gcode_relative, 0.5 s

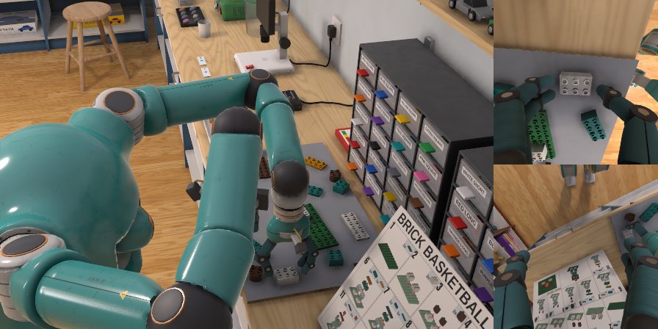R 366 -102 277, 0 1 -100, 9 100 1, 126, tips 0 -75 146, 12 74 147, -12 74 147. L 443 108 46, 0 -1 -100, -95 -33 0, 58, tips 0 38 146, 12 -37 147, -12 -36 146. Base. Camera 446 -827 955, -8 82 -57, 100 9 -1

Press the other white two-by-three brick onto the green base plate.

T2 G91 G1 X-0.2 Y0.2 Z-11.2 A0.0 B0.0 C0.0 S56.1
T2 M100 (thumb) 0.0 -1.7 0.5
T2 M100 (index) 0.0 1.9 0.0
T2 M100 (middle) 0.0 2.2 0.5
